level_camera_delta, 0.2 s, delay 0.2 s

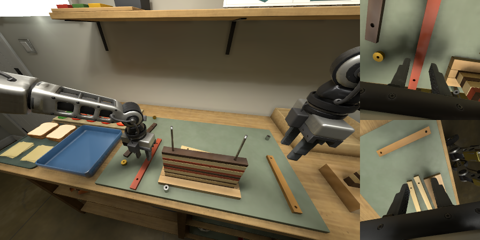R 301 261 213, 0 100 0, -32 0 -95, 43. L -149 419 300, 0 100 0, 97 0 -26, 38. Base. Head 0 38. Camera 502, 0 61 79, 100 0 0

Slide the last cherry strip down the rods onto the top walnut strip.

R500500500 L500547500501500500500 B500500500
